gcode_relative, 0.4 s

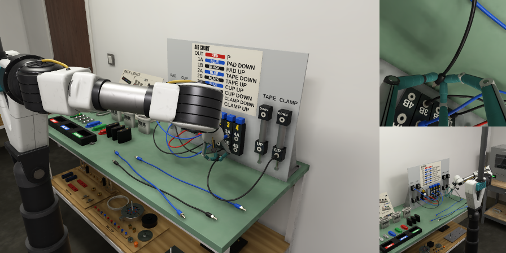R 617 -294 89, 44 19 -88, -24 97 9, 8, tips 0 -16 199, 7 5 197, -4 4 198. Base. Camera -223 -933 668, 67 63 -38, 69 -72 1

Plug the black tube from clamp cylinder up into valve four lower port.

G91 G1 X57.3 Y0.6 Z-1.6 A-0.2 B0.0 C-6.5 S5.6
